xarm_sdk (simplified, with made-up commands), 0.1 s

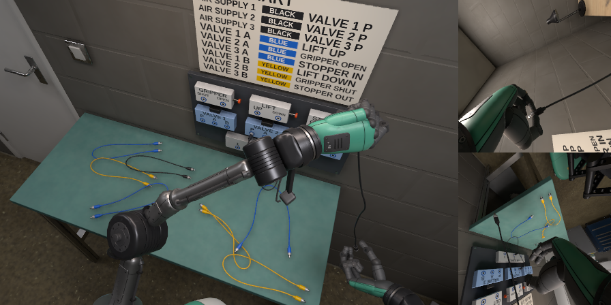R 494 -258 267, 88 47 2, -26 53 -80, 29, tips 15 25 125, 24 69 126, 6 69 125, -10 41 66, -21 39 59. L 566 -138 675, 97 -18 -16, 12 95 -30, 2, tips 18 -34 107, 18 -57 107, 7 -45 63, -10 -43 56, -22 -41 51. Base. Camera 102 -47 1104, 56 20 -80, 33 -94 -1
right.set_servo_cartesian([494.3, -258.4, 267.1, -88.5, 36.4, -61.1])
right.set_gripper_position(256)
right.move_thumb(14.9, 25.1, 124.5)
right.move_index(23.5, 68.9, 125.6)
right.move_middle(6.1, 68.9, 125.4)
right.move_ring(-9.8, 40.6, 66.0)
right.move_little(-21.4, 39.3, 59.2)
left.set_servo_cartesian([565.5, -138.4, 675.0, -118.2, 70.1, -127.2])
left.set_gripper_position(18)
left.move_thumb(18.0, -34.0, 106.8)
left.move_index(18.5, -57.0, 107.5)
left.move_middle(6.8, -45.1, 63.3)
left.move_ring(-10.0, -42.8, 56.2)
left.move_little(-22.3, -41.3, 51.4)
base.move(0.0, 0.0, 0.0)

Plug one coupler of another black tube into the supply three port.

right.set_servo_cartesian([494.3, -258.3, 267.2, -88.5, 36.4, -61.1])
right.set_gripper_position(257)
right.move_thumb(14.8, 24.9, 124.5)
right.move_index(23.9, 68.9, 125.7)
right.move_ring(-9.8, 40.7, 65.7)
right.move_little(-20.9, 39.6, 58.4)
left.set_servo_cartesian([565.5, -138.4, 675.1, -118.2, 70.1, -127.2])
left.set_gripper_position(0)
left.move_thumb(18.4, -38.1, 105.7)
left.move_index(19.0, -53.1, 105.4)
left.move_middle(6.8, -45.1, 63.4)
left.move_ring(-10.5, -42.2, 56.8)
left.move_little(-22.0, -41.3, 51.6)
